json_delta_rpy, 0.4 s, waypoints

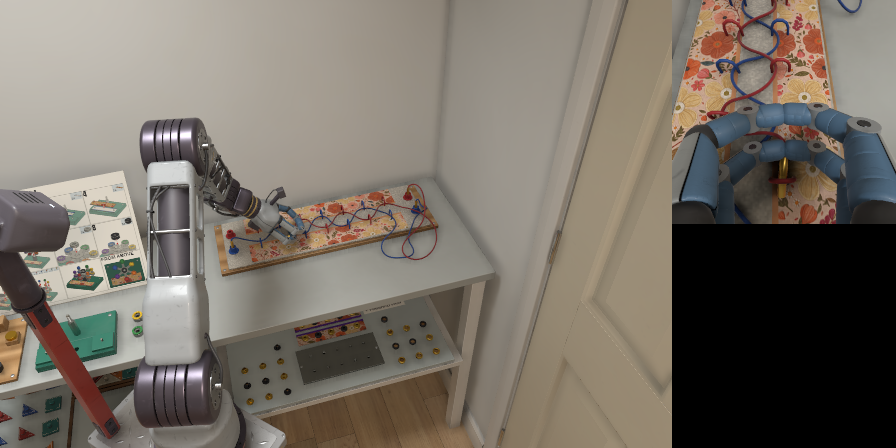R 894 176 45, 50 -51 -70, -70 -72 2, 0, tips 18 -5 131, 18 4 131, -18 6 131, -18 -6 132. Camera -12 -548 1082, 62 41 -66, 51 -86 -5

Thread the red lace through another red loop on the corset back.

{"arm": {"position": {"x": -7.6, "y": 9.0, "z": -6.5}, "grip": 0.03, "thumb": {"thumb_x": 0.0, "thumb_y": -10.2, "thumb_z": 1.0}, "index": {"index_x": 0.0, "index_y": 9.9, "index_z": -1.0}, "middle": {"middle_x": 0.0, "middle_y": 8.0, "middle_z": -0.9}, "ring": {"ring_x": 0.0, "ring_y": -8.1, "ring_z": -0.9}}}
